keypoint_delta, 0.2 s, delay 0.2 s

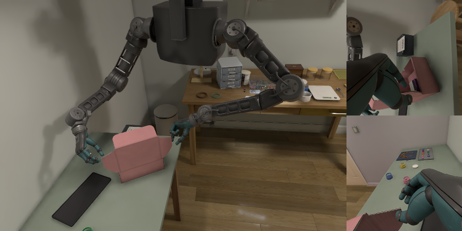R -386 724 789, 67 72 -16, -24 1 -97, 24, tips 15 28 124, 24 67 126, 7 66 125, -10 40 66. L -47 764 919, -51 73 -45, 65 -2 -76, 9, tips 15 -29 124, 15 -63 125, 6 -44 74, -10 -40 66. Base. Camera 925, -4 55 83, 100 7 0

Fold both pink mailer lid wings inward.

R513517505496499483504499516t501508499i499494498m499496499r500500498 L480500492494501507506501493t501483495i503518494m500500497r500500497 B500500500
